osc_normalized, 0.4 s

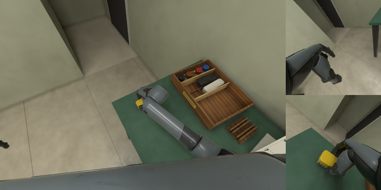R 508 -48 45, 0 -1 -100, 90 43 -1, 42, tips 17 15 123, 26 74 124, 6 75 124, -13 40 66. L 232 508 208, 0 1 -100, -100 -8 0, 46, tips 16 -4 123, 27 -88 125, 6 -44 75, -13 -40 66. Base. Head -6 58. Camera 118 -7 744, 52 -5 -85, -10 -100 0

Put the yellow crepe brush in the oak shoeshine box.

[0.000, 0.001, 0.047, 0.000, 0.000, 0.000, 0.46, 0.010, 0.056, -0.010, -0.006, -0.037, -0.003, 0.000, -0.032, -0.004, 0.000, 0.000, -0.014, 0.000, 0.000, 0.000, 0.000, 0.000, 0.000, 0.05, 0.000, 0.000, 0.000, 0.000, 0.000, 0.000, 0.000, 0.000, 0.000, 0.000, 0.000, 0.000, 0.000, 0.000, 0.000, 0.000, 0.000]
